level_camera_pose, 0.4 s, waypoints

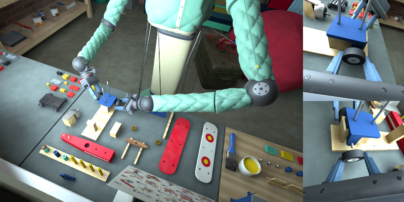R -253 812 659, 50 64 -58, -30 -50 -81, 50. L -122 818 607, -81 50 30, 35 0 94, 50. Base. Camera 854, 7 78 62, 100 -9 0
R437703415550564442470450419050 L470704402419550530535500594050 B500500500

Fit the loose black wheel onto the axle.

R437703415550564442470450419040 L469704402419550530535500594040
